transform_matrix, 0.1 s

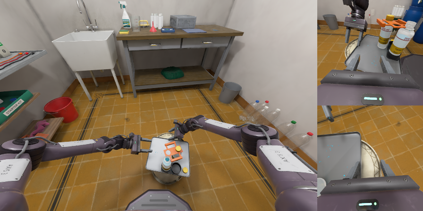R 568 -84 413, 9 63 -77, 99 -15 0, 61. L 456 58 469, 9 -92 -39, -100 -9 0, 61. Base. Camera 137 1 1150, 72 0 -70, 0 -100 0
right matrix: 0.117 0.989 0.093 0.568 0.764 -0.150 0.627 -0.084 0.634 -0.002 -0.773 0.413; gripper: 0.061
left matrix: 0.036 -0.996 0.086 0.456 -0.389 -0.094 -0.916 0.058 0.920 0.000 -0.391 0.469; gripper: 0.061
base: 0.000 0.000 0.000

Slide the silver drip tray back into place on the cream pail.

right matrix: 0.139 0.983 0.121 0.579 0.760 -0.184 0.623 -0.091 0.635 0.005 -0.773 0.413
left matrix: 0.036 -0.996 0.087 0.456 -0.389 -0.094 -0.916 0.058 0.921 -0.001 -0.391 0.469
